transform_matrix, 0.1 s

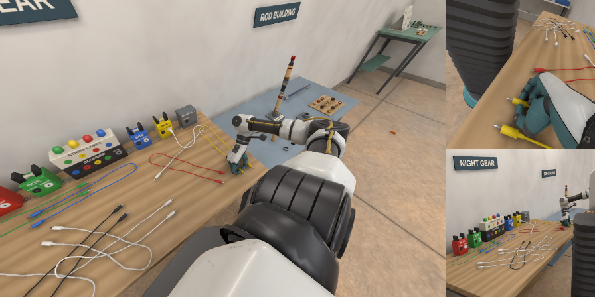R 222 -432 -5, -38 8 -92, 21 98 0, 0, tips 18 35 105, 20 56 107, 6 44 69, -10 40 61, -21 39 55. Base. Head -51 49. Camera 48 -67 627, 40 -51 -76, -78 -62 1
matrix: -0.899 0.209 -0.384 0.222 0.192 0.978 0.083 -0.432 0.393 0.001 -0.920 -0.005; gripper: 0.000; thumb: 0.018 0.035 0.105; index: 0.020 0.056 0.107; middle: 0.006 0.044 0.069; ring: -0.010 0.040 0.061; little: -0.021 0.039 0.055
base: 0.000 0.000 0.000
head: -0.898 0.849

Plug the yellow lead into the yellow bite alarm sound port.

matrix: -0.899 0.209 -0.384 0.222 0.191 0.978 0.083 -0.432 0.393 0.002 -0.920 -0.005; thumb: 0.019 0.044 0.101; index: 0.021 0.047 0.102; middle: 0.006 0.044 0.066; ring: -0.010 0.040 0.058; little: -0.020 0.039 0.054
